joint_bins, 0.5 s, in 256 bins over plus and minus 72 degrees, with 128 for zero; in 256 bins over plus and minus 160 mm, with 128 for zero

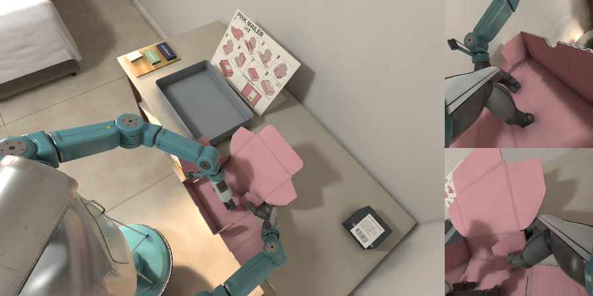R joints 41 22 -11 66 75 -62 27, 617 -181 835, -7 91 -41, 94 -7 -33, 25, tips 16 23 124, 21 62 125, 4 64 124. L joints 77 4 -83 63 87 -50 -47, 531 -95 817, 15 -3 -99, 7 100 -2, 66, tips 15 -6 124, 21 -88 125, 4 -86 125. Torso joints 263. Base. Camera 304 -245 1767, 34 31 -89, 79 -60 9

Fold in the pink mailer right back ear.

128 128 128 128 128 127 132 29 129 133 128 127 124 128 128 126 128 128 128 128 128 128 128 128 167 128 129 129 128 128 128 128 128 128 128 128 128 128
